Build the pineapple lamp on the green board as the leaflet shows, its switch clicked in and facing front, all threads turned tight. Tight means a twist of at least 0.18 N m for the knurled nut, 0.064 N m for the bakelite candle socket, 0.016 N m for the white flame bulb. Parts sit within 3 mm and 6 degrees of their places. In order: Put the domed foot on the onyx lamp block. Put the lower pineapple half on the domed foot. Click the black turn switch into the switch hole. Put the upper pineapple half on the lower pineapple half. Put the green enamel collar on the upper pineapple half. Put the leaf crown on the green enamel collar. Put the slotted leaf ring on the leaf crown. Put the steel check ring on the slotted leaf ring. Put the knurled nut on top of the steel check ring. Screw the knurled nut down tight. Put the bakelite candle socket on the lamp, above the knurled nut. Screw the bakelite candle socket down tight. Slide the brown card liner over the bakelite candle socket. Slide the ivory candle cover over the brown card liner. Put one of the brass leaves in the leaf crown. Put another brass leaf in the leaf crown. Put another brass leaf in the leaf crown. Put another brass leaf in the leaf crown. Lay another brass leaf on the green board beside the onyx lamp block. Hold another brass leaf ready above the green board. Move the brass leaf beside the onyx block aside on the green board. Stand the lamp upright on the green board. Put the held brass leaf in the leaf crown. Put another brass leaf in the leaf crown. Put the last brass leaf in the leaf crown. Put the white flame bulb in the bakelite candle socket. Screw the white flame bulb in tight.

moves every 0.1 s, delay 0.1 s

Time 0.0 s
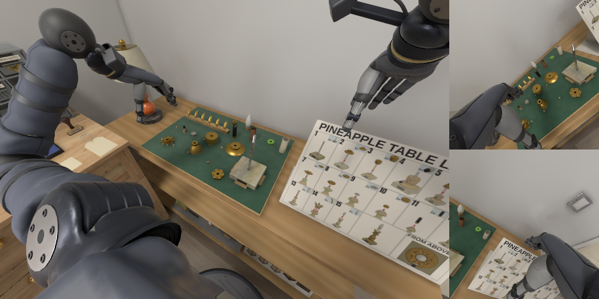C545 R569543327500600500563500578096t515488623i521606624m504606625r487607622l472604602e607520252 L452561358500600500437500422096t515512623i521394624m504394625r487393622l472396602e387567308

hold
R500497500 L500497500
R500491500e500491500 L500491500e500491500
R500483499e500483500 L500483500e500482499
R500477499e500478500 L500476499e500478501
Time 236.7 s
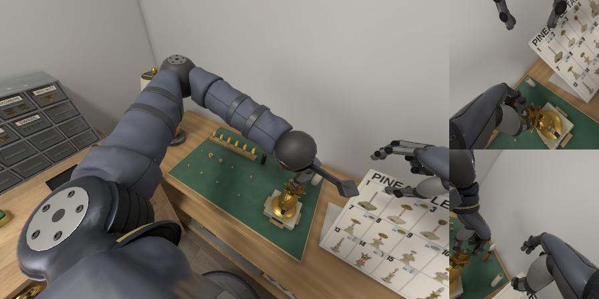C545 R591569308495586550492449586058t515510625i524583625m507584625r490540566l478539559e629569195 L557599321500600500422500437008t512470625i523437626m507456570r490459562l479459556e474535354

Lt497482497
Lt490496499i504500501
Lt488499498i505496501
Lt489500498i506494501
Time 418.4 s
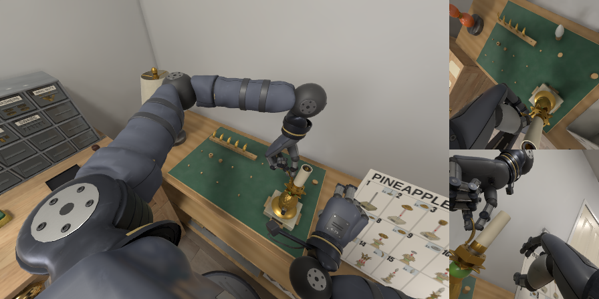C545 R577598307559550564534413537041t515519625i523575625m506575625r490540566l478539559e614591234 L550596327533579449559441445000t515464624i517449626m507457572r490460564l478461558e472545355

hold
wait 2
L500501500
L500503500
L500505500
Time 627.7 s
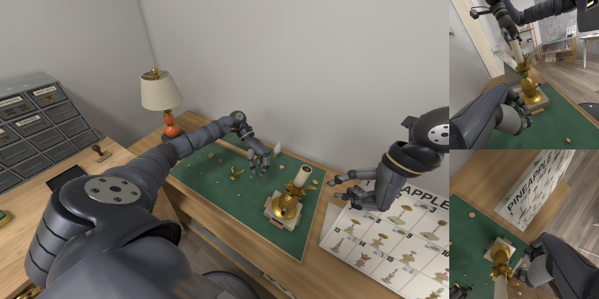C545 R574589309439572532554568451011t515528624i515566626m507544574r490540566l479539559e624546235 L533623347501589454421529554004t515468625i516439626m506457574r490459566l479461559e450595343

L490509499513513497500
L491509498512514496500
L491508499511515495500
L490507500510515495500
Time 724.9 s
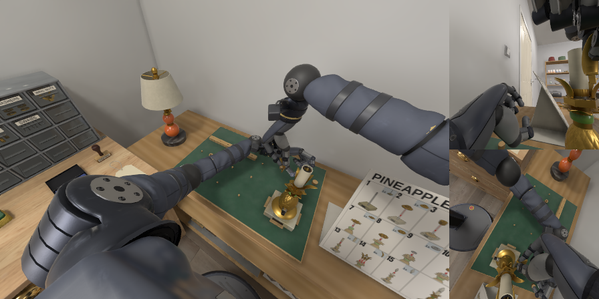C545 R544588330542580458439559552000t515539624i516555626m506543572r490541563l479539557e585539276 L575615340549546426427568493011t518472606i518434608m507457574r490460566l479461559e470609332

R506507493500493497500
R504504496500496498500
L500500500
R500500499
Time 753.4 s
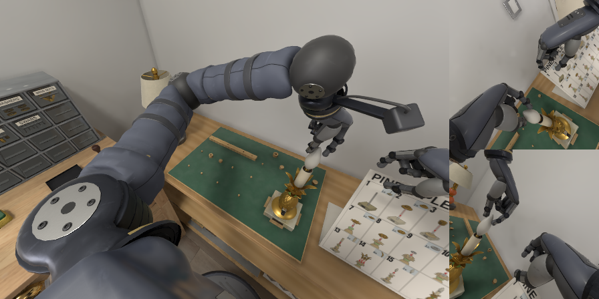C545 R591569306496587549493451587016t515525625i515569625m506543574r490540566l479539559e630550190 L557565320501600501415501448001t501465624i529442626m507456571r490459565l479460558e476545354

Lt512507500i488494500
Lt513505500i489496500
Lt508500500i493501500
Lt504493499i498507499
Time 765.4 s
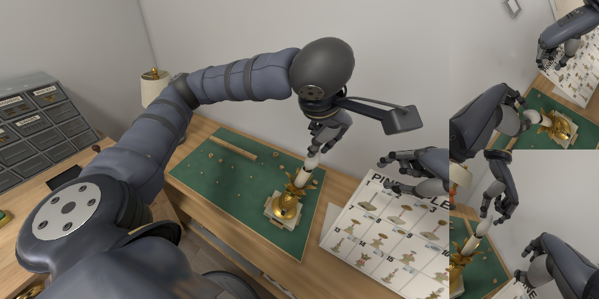C545 R591569306496587549493451587016t515525625i515569625m506543574r490540566l479539559e630550190 L557565320501600501415501448010t511471625i519435626m507456571r490459565l479460558e476545355

Lt502490498i500510498
Lt501489498i502511498
Lt498492498
Li502508498
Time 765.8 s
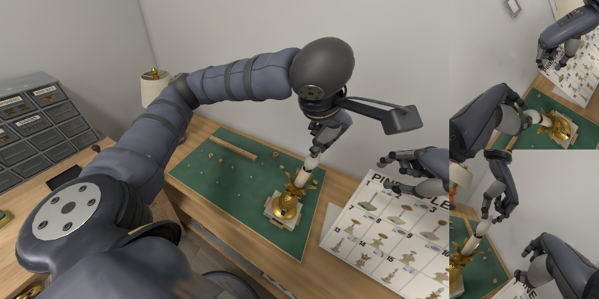C545 R591569306496587549493451587016t515525625i515569625m506543574r490540566l479539559e630550190 L557565320501600501415501448004t516467624i516440625m507456571r490459565l479460558e476545355

Lt497492498i502508498
Lt497491498i503508498
Lt497490498i504509497
Lt497490498i504509497
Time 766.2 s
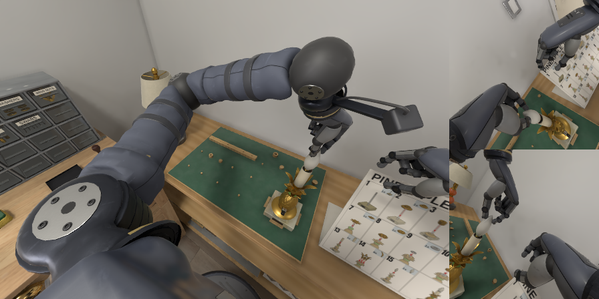C545 R591569306496587549493451587016t515525625i515569625m506543574r490540566l479539559e630550190 L557565320501600501415501448003t512466624i519441626m507456571r490459565l479460558e476545355

Lt498489499i503510498
hold
Lt501490499i500509498
Lt496500500i503499500
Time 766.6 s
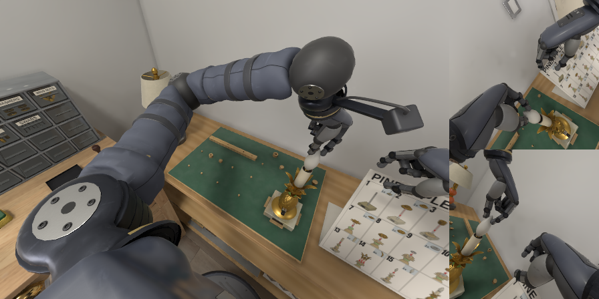C545 R591569306496587549493451587016t515525625i515569625m506543574r490540566l479539559e630550190 L557565320501600501415501448000t506463625i524445626m507456571r490459565l479460558e476545355

Lt495502500i505496500
Lt496504499i504495500
L500501500t501506499i499494500
Lt508508500i492493500
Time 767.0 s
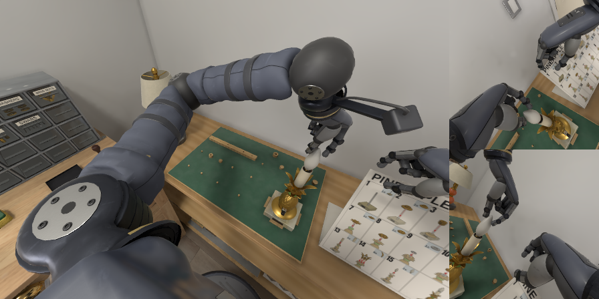C545 R591569306496587549493451587016t515525625i515569625m506543574r490540566l479539559e630550190 L557565320501600501415501448001t501465624i529441625m507456571r490459565l479460558e476545354

Lt514507500i488494500
Lt513503500i490497500
Lt508498500i495502500
Lt503492499i499508499
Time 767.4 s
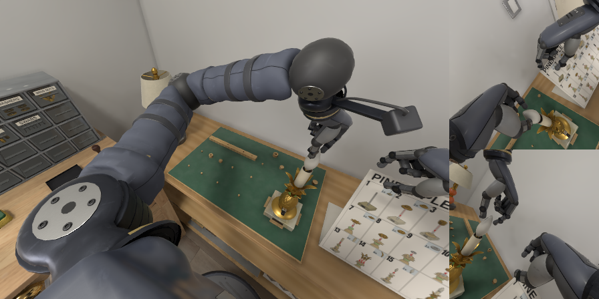C545 R591569306496587549493451587016t515525625i515569625m506543574r490540566l479539559e630550190 L557565320501600501415501448011t515471624i516435625m507456571r490459565l479460558e476545355

Lt501489498i501511498
Lt498491498i501510498
Lt497492498
Li502508498
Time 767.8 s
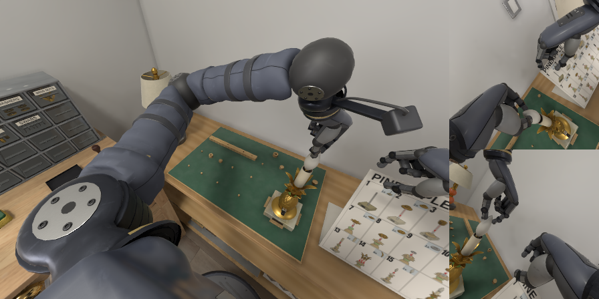C545 R591569306496587549493451587016t515525625i515569625m506543574r490540566l479539559e630550190 L557565320501600501415501448004t516467624i516440625m507456571r490459565l479460558e476545355

Lt497492498i504508497
Lt496491498i504509497
Lt496490498i504509497
Lt497489498i503509498
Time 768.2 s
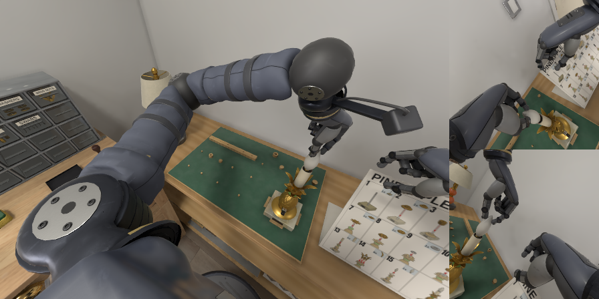C545 R591569306496587549493451587016t515525625i515569625m506543574r490540566l479539559e630550190 L557565320501600501415501448002t511466624i520441625m507456571r490459565l479460558e476545355

Lt499489499i503509498
Li501509498
Lt497499500i503500500
Lt495502500i504496501
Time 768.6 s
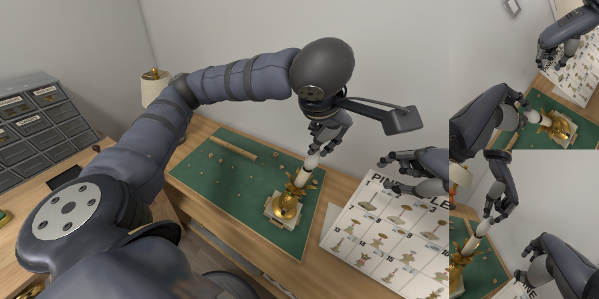C545 R591569306496587549493451587016t515525625i515569625m506543574r490540566l479539559e630550190 L557565320501600501415501448000t505462624i525446625m507456571r490459565l479460558e476545355

Lt495503500i504495501
L500501501t499504500i501494500
Lt506506500i495493500
Lt512507500i489493500
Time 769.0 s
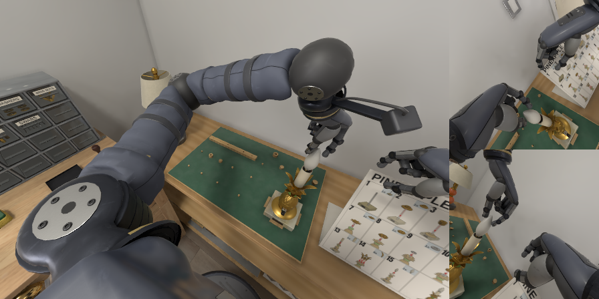C545 R591569306496587549493451587016t515525625i515569625m506543574r490540566l479539559e630550190 L557565320501600501415501448003t502466624i528440625m507456571r490459565l479460558e476545355

Lt513506500i488495500
Lt509501500i492501500
Lt504495499i497506499
Lt502490498i501511498
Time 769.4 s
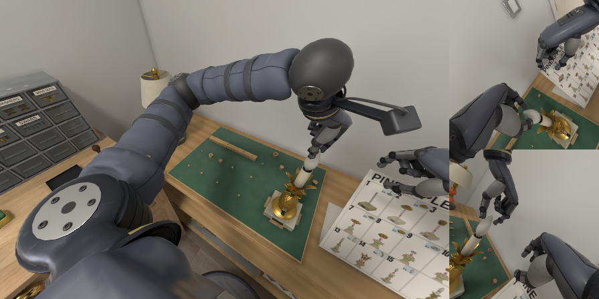C545 R591569306496587549493451587016t515525625i515569625m506543574r490540566l479539559e630550190 L557565320501600501415501448011t516471624i515435626m507456571r490459565l479460558e476545355

Lt501489498i502511498
Lt498492498
Lt497492498
Lt497492498i503508498
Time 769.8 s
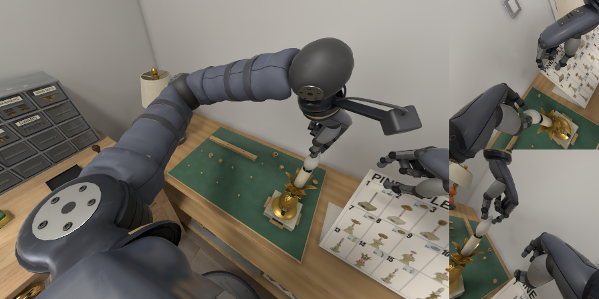C545 R591569306496587549493451587016t515525625i515569625m506543574r490540566l479539559e630550190 L557565320501600501415501448004t515467624i516440626m507456571r490459565l479460558e476545355

Lt497491498i504509497
Lt497490498i504509497
Lt497490498i503509497
Lt498489499i502509498
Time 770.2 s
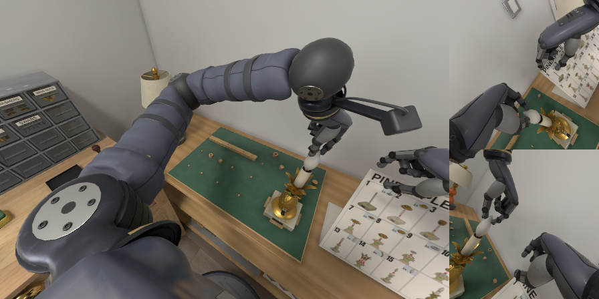C545 R591569306496587549493451587016t515525625i515569625m506543574r490540566l479539559e630550190 L557565320501600501415501448001t509465624i521442625m507456571r490459565l479460558e476545355

Li502509498
Lt501490499i500509498
Lt496501500i503499500
Lt495503500i505496500
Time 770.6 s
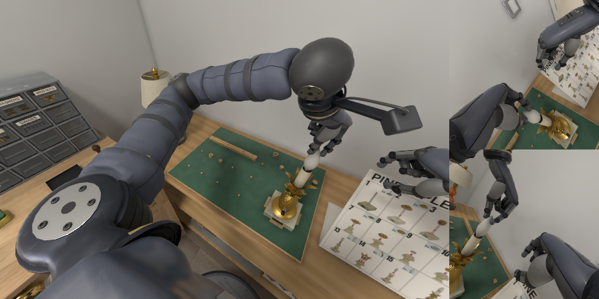C545 R591569306496587549493451587016t515525625i515569625m506543574r490540566l479539559e630550190 L557565320501600501415501448000t504461624i525446625m507456571r490459565l479460558e476545355

Lt497505500i504494500
Lt503507500i498493501
Lt510508500i491493501
Lt513506500i487494500
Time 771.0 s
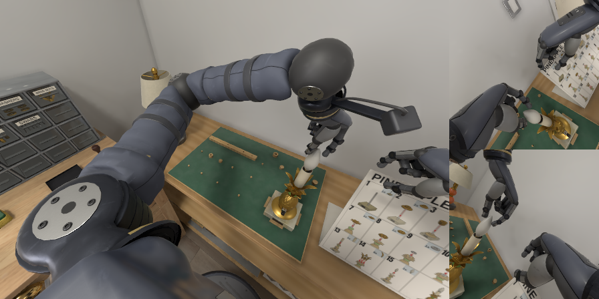C545 R591569306496587549493451587016t515525625i515569625m506543574r490540566l479539559e630550190 L557565320501600501415501448005t503467625i527438626m507456571r490459565l479460558e476545355

Lt511502499i490498499
Lt506497499i495503499
Lt503492499i500509499
Lt501489498i502511498
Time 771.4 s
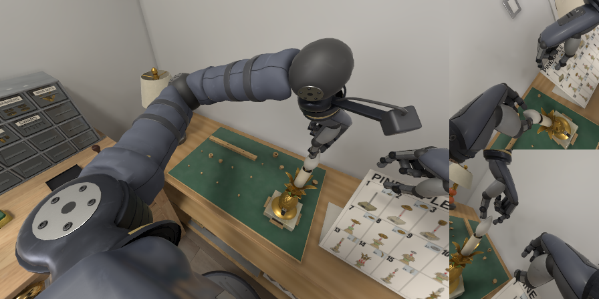C545 R591569306496587549493451587016t515525625i515569625m506543574r490540566l479539559e630550190 L557565320501600501415501448008t516469624i515437625m507456571r490459565l479460558e476545355

Lt498491498i501509498
Li501508498
Lt497493498i502508498
Lt497492498i504508498
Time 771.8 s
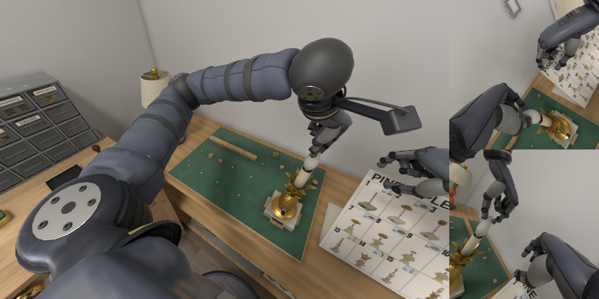C545 R591569306496587549493451587016t515525625i515569625m506543574r490540566l479539559e630550190 L557565320501600501415501448003t514466624i516440625m507456571r490459565l479460558e476545355

Lt496491498i504509497
Lt497490499i504509498
Lt498490499i503509498
Lt498489499i502509498
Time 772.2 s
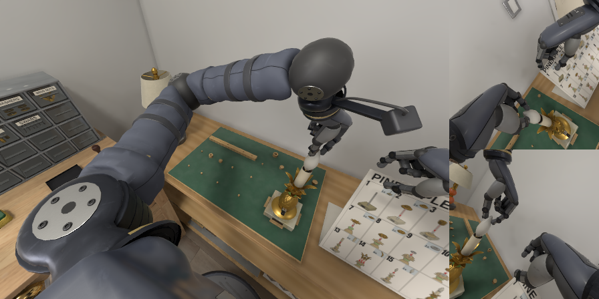C545 R591569306496587549493451587016t515525625i515569625m506543574r490540566l479539559e630550190 L557565320501600501415501448001t509465624i522442626m507456571r490459565l479460558e476545355

Li501509497
Lt495499499i503500500
Lt494502499i505497500
L501502501i504495501
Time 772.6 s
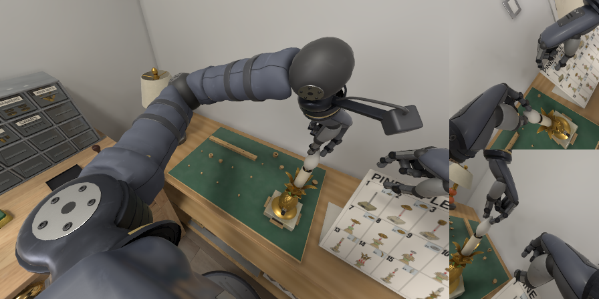C545 R591569306496587549493451587016t515525625i515569625m506543574r490540566l479539559e630550190 L557565320501600501415501448000t504463624i526445625m507456571r490459565l479460558e476545355

Lt500505500i501494500
Lt507507500i494493500
Lt512507500i488493500
Lt512505500i488495500
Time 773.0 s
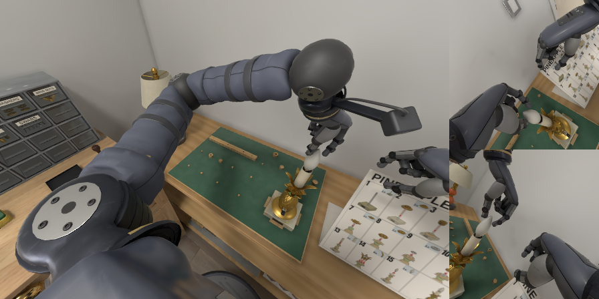C545 R591569306496587549493451587016t515525625i515569625m506543574r490540566l479539559e630550190 L557565320501600501415501448007t506469624i525437625m507456571r490459565l479460558e476546355

Lt508500500i493501500
Lt504494499i499507499
Lt501489498i501511498
Lt498490498i501511498
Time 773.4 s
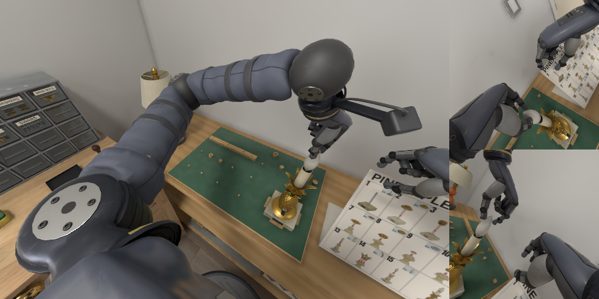C545 R591569306496587549493451587016t515525625i515569625m506543574r490540566l479539559e630550190 L557565320501600501415501448006t516468624i516439625m507456571r490459565l479460558e476546355

hold
Lt498492498i502508498
Lt497492498i503508498
Lt496491498i504508497
Lt495490498i504509497
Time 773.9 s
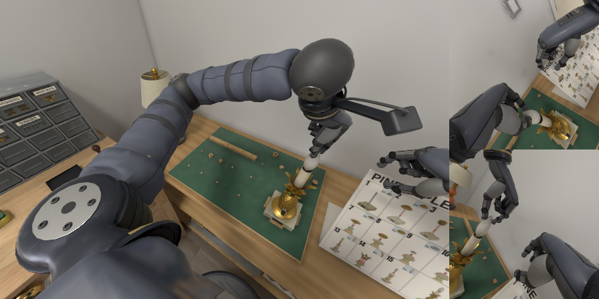C545 R591569306496587549493451587016t515525625i515569625m506543574r490540566l479539559e630550190 L557565320501600501415501448003t515466624i517440626m507456571r490459565l479460558e476545355

Lt496489498i504509497
Lt496489498i503509498
Lt497489498
Lt499493499i501504500
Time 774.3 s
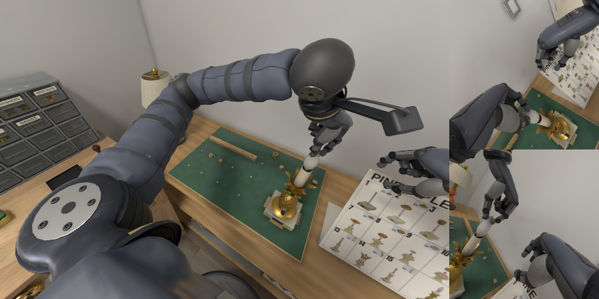C545 R591569306496587549493450587016t515525625i515569625m506543574r490540566l479539559e630550190 L557565320501600501415501448000t511463624i523446624m507456571r490459565l479460558e476545355

Lt496499500i502498501
Lt492505500i505493502
Lt491506500i506491502
Lt496506500i503491501
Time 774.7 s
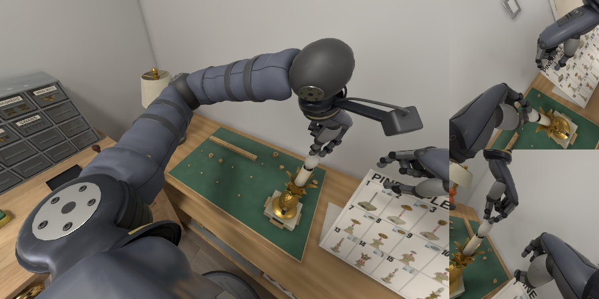C545 R591569306496587549493451587016t515525625i515569625m506543574r490540566l479539559e630550190 L557565320501600501415501448000t506462625i525448624m507456571r490459565l479460558e476545355

Lt503507500i496492500
Lt510507500i490493500
Lt512505500i489495500
Lt499499500i501501500
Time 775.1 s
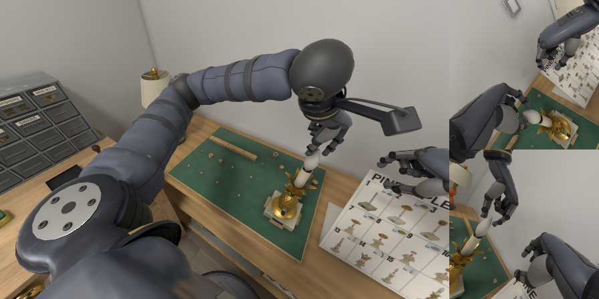C545 R591569306496587549493451587016t515525625i515569625m506543574r490540566l479539559e630550190 L557565320501600501415501448008t506469624i524436626m507456571r490459565l479460558e476545355

Lt502501500i497500500m499501503r500500501l500500501
Lt504501500i497499500m499501504
Lt506502500i495499500l500501501
L499496500t503509500i497491500l500501501
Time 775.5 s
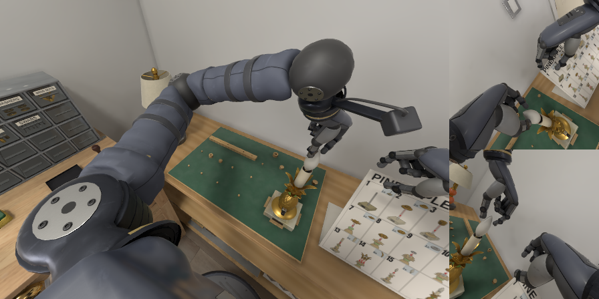C545 R591569306496587549493451587016t515525625i515569625m506543574r490540566l479539559e630550190 L557565320501600501415501448010t512471625i518435626m506457573r490459565l479460558e476546355

L499490500t500511500i498489500
L500485500t500509500
L500482500
L495481504
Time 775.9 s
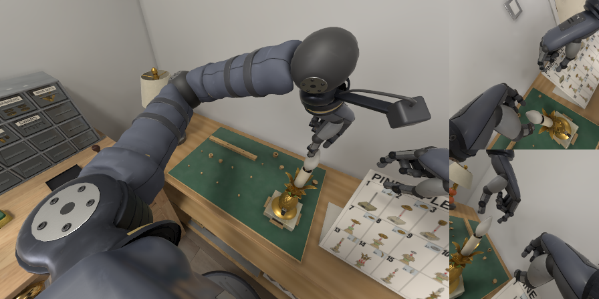C545 R591569306496587549493451587016t515525625i515569625m506543574r490540566l479539559e630550190 L557562320501600501415501448026t515481625i515424626m506457574r490460566l479461559e476543354

L486481510
L476485517t500501500
L468490524
L465494526
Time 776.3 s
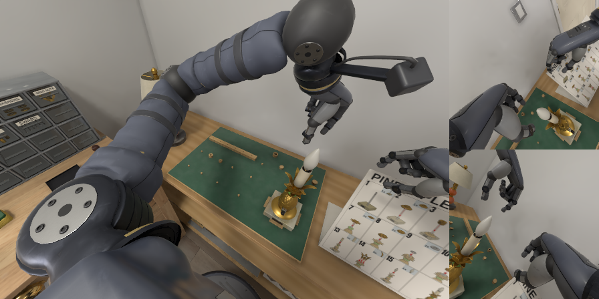C545 R590569306496587549493451587016t515525625i515569625m506543574r490540566l479539559e630550190 L551554325501600501415501448028t515483625i515423626m506457574r490460566l479461559e471541355

L465494526
L469495523
L474495519
L482496514
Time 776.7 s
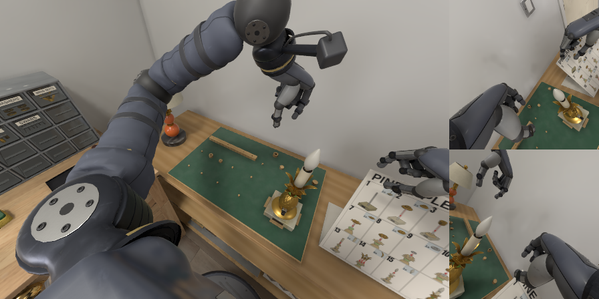C545 R591569306496587549493451587016t515525625i515569625m506543574r490540566l479539559e630550190 L537551335501600501415501448028t515483625i515423626m506457574r490460566l479461559e453544355

L489498509
L494499504
L498500501
hold
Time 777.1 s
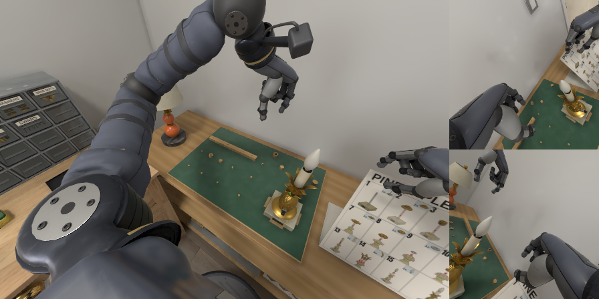C545 R591569306496587549493451587016t515525625i515569625m506543574r490540566l479539559e630550190 L531550340501600500415501448028t515483625i515423626m506457574r490460566l479461559e447545355

hold
hold
hold
hold
